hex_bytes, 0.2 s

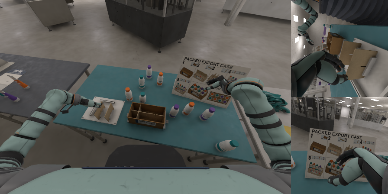R 351 408 379, -43 82 38, 67 0 75, 45, tips 13 11 105, 20 68 105, 6 68 105. L -315 546 340, 17 86 48, -97 6 23, 19, tips 12 -24 105, 20 -55 105, 5 -55 105. Base. Head 0 53. Camera 650, 0 80 59, 100 0 0

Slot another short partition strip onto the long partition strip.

80080080080080080073C8008008008008008008008008007FA7FF8F0800800800D9E8007BD800800841801801832800800800800800800
